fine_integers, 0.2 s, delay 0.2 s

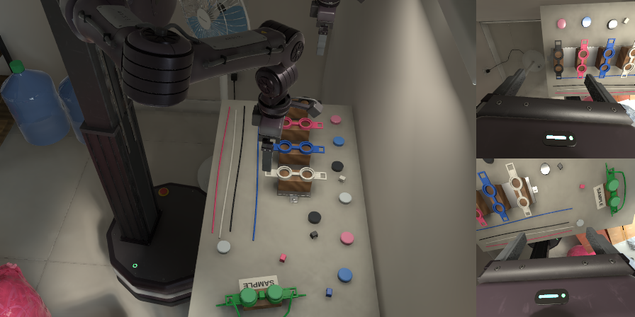R 434 -212 304, 0 0 -100, -1 -100 0, 110. L 518 243 309, -1 0 -100, 0 -100 0, 110. Base. Camera 497 -897 1057, -13 64 -76, 98 20 -1
43355,-21239,30396,31370,-96,-27,11000,51762,24312,30891,-31369,27,107,11000,0,0,0

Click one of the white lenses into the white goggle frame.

43291,-21241,30420,31372,-97,-11,11000,51694,24313,30920,-31377,29,95,11000,4599,143,64
